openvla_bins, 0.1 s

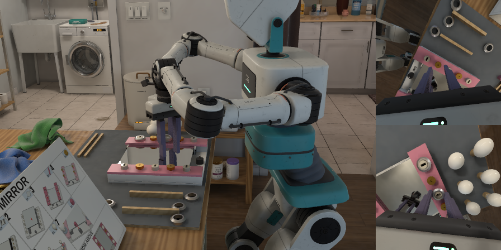R -78 42 1566, 2 94 35, 64 -29 72, 41. L -56 80 1323, 2 94 35, -85 20 -49, 38. Base. Camera 651, -2 -94 -35

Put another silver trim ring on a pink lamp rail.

128 129 128 128 128 128 68 128 128 128 128 128 128 75 128 128 128
